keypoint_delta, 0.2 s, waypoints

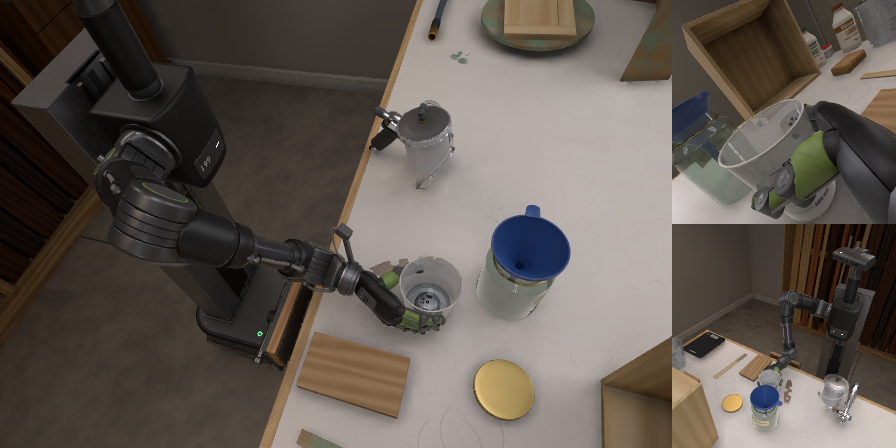R 82 713 311, 94 26 24, 25 -1 -97, 83, tips 17 -2 111, 25 102 107, 6 98 115, -12 100 111, -29 96 91. Camera 1678, -10 83 55, 99 12 0

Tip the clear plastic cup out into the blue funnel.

R500499499503500487496500514t500516500i500496502m500489500r501496501l500498501
